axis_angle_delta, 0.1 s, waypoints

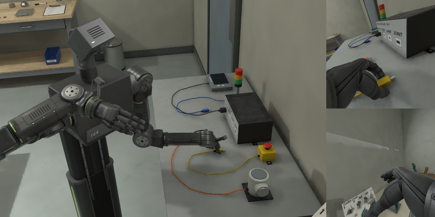R 452 -93 624, 52 66 -54, 85 -34 40, 81, tips 13 -10 103, 18 89 104, 3 90 105, -11 90 102, -24 88 86. L 235 546 16, 24 33 -91, 80 -60 0, 30, tips 12 -18 105, 20 -60 105, 5 -60 106, -8 -34 55, -18 -33 50. Base. Camera 1172 -607 1224, -64 55 -54, 68 73 -6

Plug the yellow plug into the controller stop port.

right position: 0.0 0.1 0.0; rotation: -0.87 -0.49 -0.02 0.1
left position: 0.0 0.0 -0.1; rotation: 0.72 -0.30 0.62 0.2; gripper: 2.8; thumb: 0.0 -0.2 0.0; index: 0.0 0.3 0.0; middle: 0.0 0.3 0.0; ring: 0.0 0.0 0.0; little: 0.0 0.0 0.0
base: 0.0 0.0 0.0
